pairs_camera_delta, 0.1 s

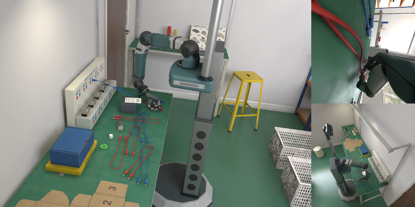R -6 51 2076, 6 92 -38, 99 0 16, 1, tips 18 35 105, 19 58 107, 7 45 63. Base. Camera 1824, 8 -88 -47

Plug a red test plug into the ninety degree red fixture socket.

position x=+1 y=-13 z=-7 rotation rx=-0.1 ry=-0.1 rz=+0.0 grip=-1 thumb thumb_x=-1 thumb_y=+0 thumb_z=+0 index index_x=+0 index_y=-1 index_z=-1 middle middle_x=+0 middle_y=+0 middle_z=+1 | base forward=+0 left=+0 turn_left=+0.0
